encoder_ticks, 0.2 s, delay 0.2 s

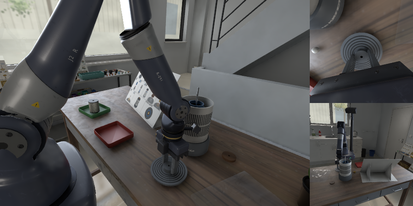R joints 16 42 108 0 31 -10, 408 -100 28, -1 0 -100, -10 -100 0, 39. Torso joints 570. Base. Camera 104 -372 438, 59 70 -40, 77 -64 3
2230,2522,3278,2045,2395,1934,39,570,0,0,2048

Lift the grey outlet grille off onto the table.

2229,2523,3278,2043,2395,1936,57,570,0,0,2048
